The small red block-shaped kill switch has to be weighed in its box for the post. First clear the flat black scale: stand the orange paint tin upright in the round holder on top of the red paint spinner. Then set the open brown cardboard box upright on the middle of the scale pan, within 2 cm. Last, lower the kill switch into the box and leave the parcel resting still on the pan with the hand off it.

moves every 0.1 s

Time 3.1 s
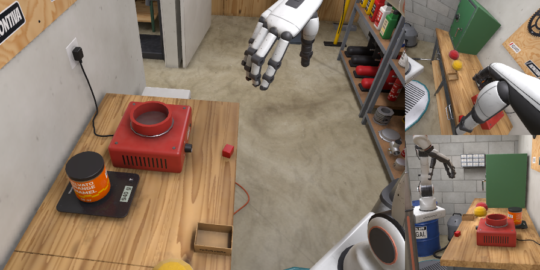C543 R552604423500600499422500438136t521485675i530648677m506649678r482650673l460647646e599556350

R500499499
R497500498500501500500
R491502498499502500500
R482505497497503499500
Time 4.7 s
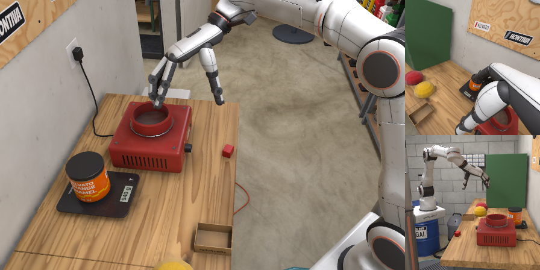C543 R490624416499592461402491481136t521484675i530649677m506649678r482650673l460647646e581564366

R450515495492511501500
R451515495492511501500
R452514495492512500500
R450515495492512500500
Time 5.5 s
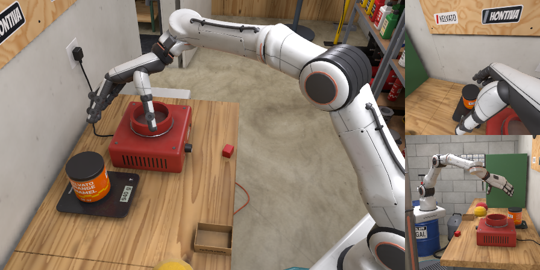C543 R446637411487580441401495515136t521484675i530649677m506649678r482650673l460647646e562578375

R452519494492511500500
R453520494492511500500
R456522494493511501500
R464522494495509501500
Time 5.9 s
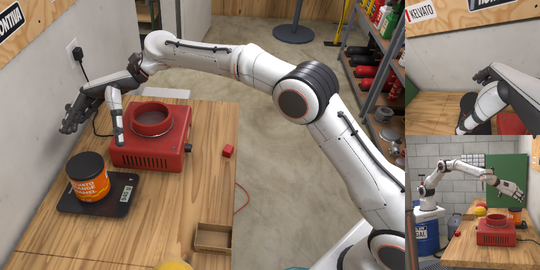C543 R425647408479573435405499530136t521484675i530649677m506649678r482650673l460647646e551588377

R474522494496507501500
R484519496497505501500
R492515497
R497508498
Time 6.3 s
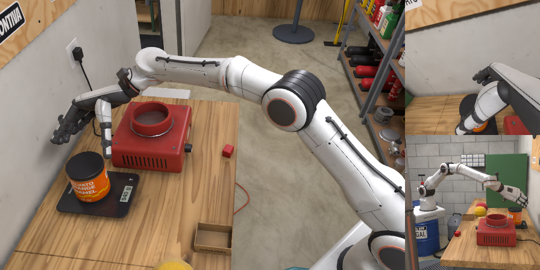C543 R419655406476570433406501534136t521484675i530649677m506649678r482650673l460647646e547593378

hold
hold
hold
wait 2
R502498499
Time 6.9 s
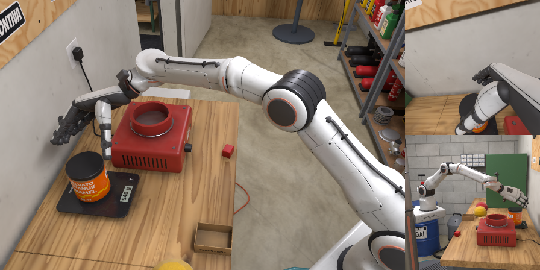C543 R419655406475571434406500535136t521484675i530649677m506649678r482650673l460647646e547593377

hold
hold
hold
R501504499t500503501i500497501m500497500r500497500l500498501
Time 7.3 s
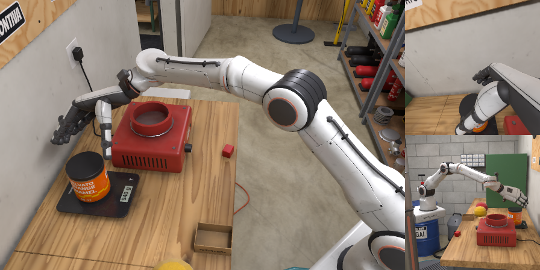C543 R419655406475571434406500535136t521484675i530648677m506649678r482650673l460647646e547592377

R500510498t500508501i500492501m500491500r500491500l500494503
R499518496t500502500i500498500m500499500r500494500l500496502
R499524495t500506502i500497501m500498500r500494500l500496502
R499528495t500504500i500497500m500496500l500501499
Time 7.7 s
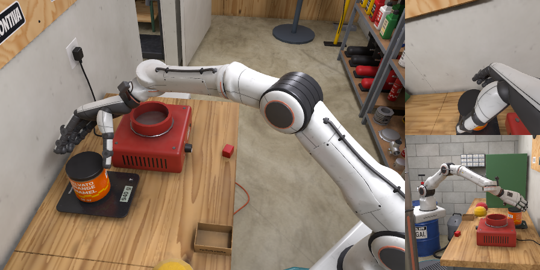C543 R418664405476571434406500535132t521491677i530644678m506645678r482641673l460641649e546594378

R499529495500501500500i500494500m500495500r500497500l500498501
R499527495i500497499m500495500l500498501
R500524496t500501500i500501500m500499500r500499500
R500518498t499500500i500499500m500498500
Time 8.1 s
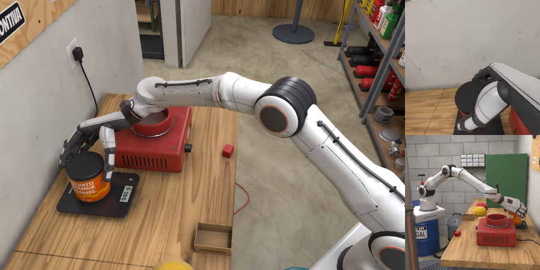C543 R418676403475571434406500535123t521495677i530640678m506639678r482639673l460639650e543597378

R501511499t499500500i500499500
R501506499t500499500
Rt501500500
hold
hold
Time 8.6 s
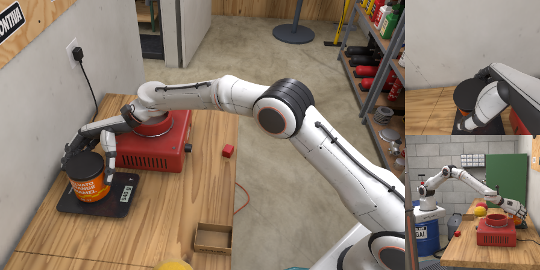C543 R418678403475571434406500535122t522495677i530638678m506638678r482639673l460639650e543599379

Rt500505500i500495500m500495500r500495500l501481505
hold
Rt500505500i500495500m500495500r500495500l501484504
Rt500504500i500495500m500495500r500495500l500492501
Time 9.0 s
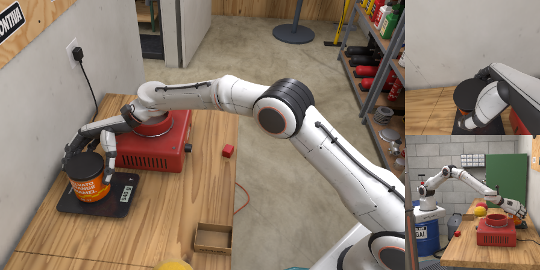C543 R418678403475571434406500535111t522501677i530632678m506633678r482634673l461620655e543598379

Rt500504500i500495500m500495500r500495500l500494500
Rt500504500i500495500m500495500r500495500l500495500
Rt500504500i500495500m500495500r500495500l500495500
Rt500504500i500495500m499500500r500495500l500495500
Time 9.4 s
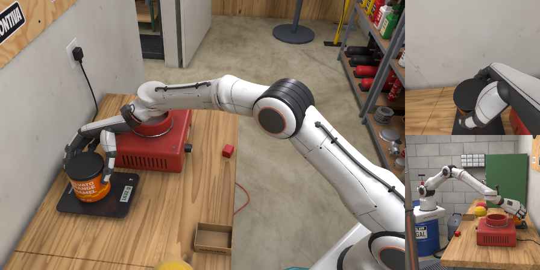C543 R418678403475571434406500535100t522506677i530626678m506628678r483627673l461612655e543598379

Rt500504500i500495500m500501500r500495500l500495500
Rt500504500i501500500r500495500l500495500
Rt500506500i500497500m500498500l500514500
Rt500518500i500490500m500494500
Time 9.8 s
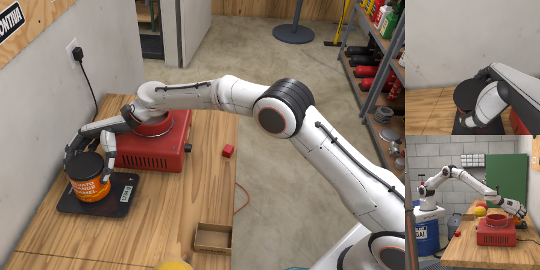C543 R418678403475571434406500535097t522508677i530625678m506629678r483623673l461617656e543598379

Rt501531498i499482500m500490499r500496500
Rt501534497i499481499m500490499r500495500
Rt502535496i499479499m500488499
Rr500495500l500498500
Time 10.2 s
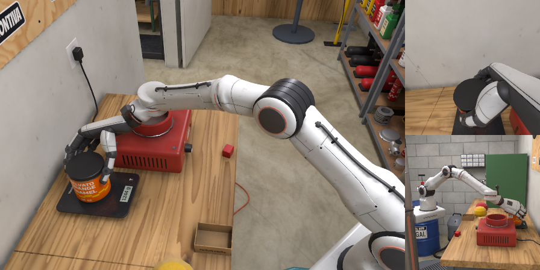C543 R418678403475571434406500535094t522510677i530623678m505627678r482622673l461624655e543598379

R501496500
R501490500t501535496
R501481500
R501469500
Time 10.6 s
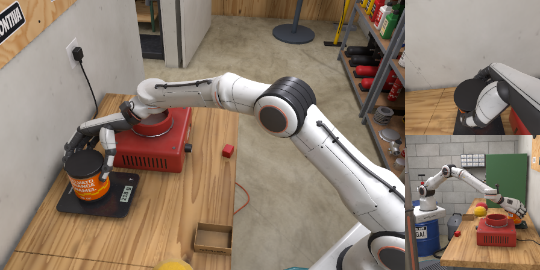C543 R418674403475571434407500536094t520510677i529623678m505627678r482622673l461622655e543597378

R504458503500501500500
R507452507500504500500
R512451513500508500500
R518454518500512500500
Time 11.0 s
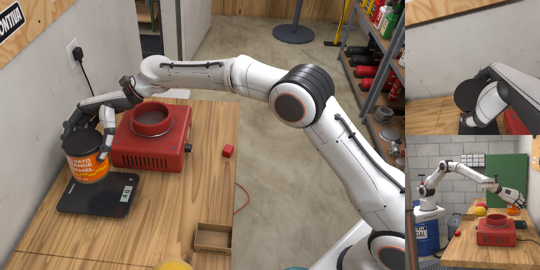C543 R421655407469570436410501544094t520510677i529623678m505627678r482622673l461622655e549588375

R523461523501514500500t504535496m501489499
R525469526501516500500
R525476527500517500500
R526480527500517500500
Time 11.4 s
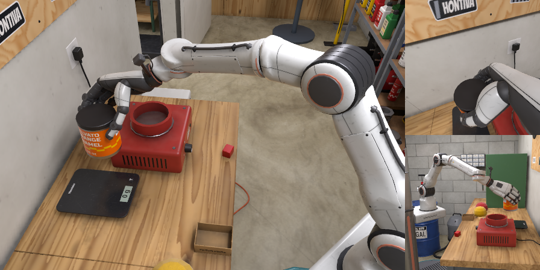C543 R430644419454570446424500565094t521510677i529623678m505627678r482622673l461622655e561575370

R527482529500516500500
R530483534500515500500
R532487538501513499500
R534492540501510499500
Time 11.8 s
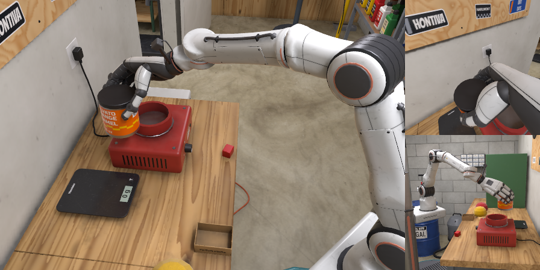C543 R442638435443570457440500580094t521510677i529623678m505627678r482622673l461622655e570569366

R532497539501506499500
R531501539
R528502535500501500500
R524503529
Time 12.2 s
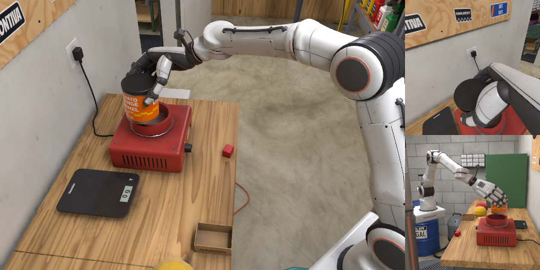C543 R454640452441570460444501583094t521510677i529623678m505627678r482622673l461622655e574570371

R517501520
R512500514
R507498508t505535497
R503498502
